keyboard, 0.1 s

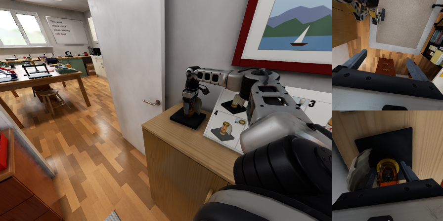R 137 334 594, 0 100 0, -56 0 -83, 68. L -366 -9 -202, 0 100 0, -70 0 -72, 110. Base. Head -46 30. Camera 400, 0 50 87, 100 0 0

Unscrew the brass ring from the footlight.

R> x23
